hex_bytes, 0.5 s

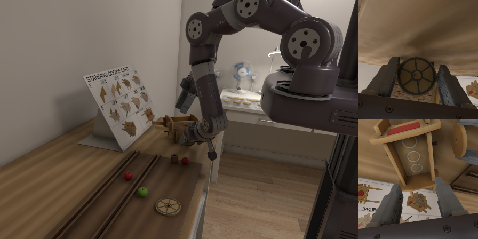R 28 294 971, -39 91 -14, 32 -1 -95, 53. L 70 396 872, -25 64 73, -95 0 -33, 64. Base. Camera 432, 2 33 94, 100 -7 0

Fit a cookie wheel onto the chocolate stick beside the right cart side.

8008008008008008006EC7887E28BD7F08187E75CE800800800
